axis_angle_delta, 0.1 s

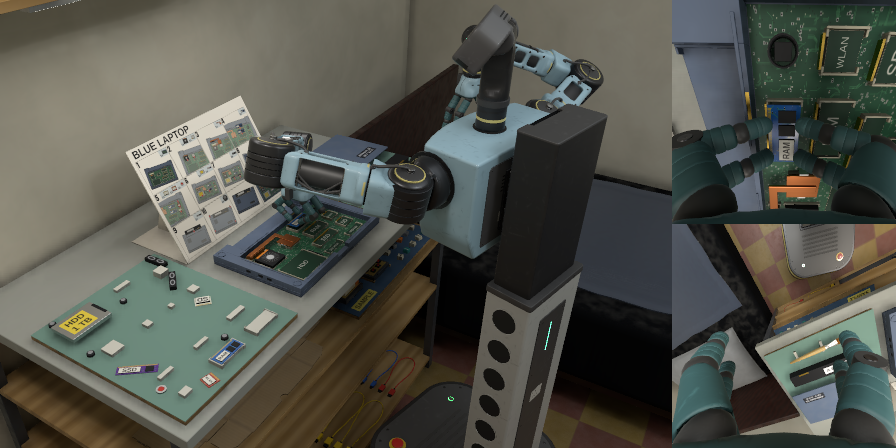R 300 -292 1043, 0 0 -100, 20 98 0, 112, tips 19 -66 131, 19 66 131, -19 66 131, -19 -66 131. L 486 155 841, 0 0 -100, -97 -26 0, 19, tips 19 17 108, 19 -18 108, -19 -18 109, -19 17 108. Base. Camera -622 1084 1740, 61 -59 -53, -69 -72 0

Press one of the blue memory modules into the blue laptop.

right ring: 0.0 0.0 0.0
left position: 0.0 0.0 -0.8; rotation: -0.98 -0.12 -0.17 0.1; gripper: 0.4; thumb: 0.0 -0.5 -0.3; index: 0.0 0.7 -0.4; middle: 0.0 0.7 -0.4; ring: 0.0 -0.7 -0.4
base: 0.0 0.0 0.0
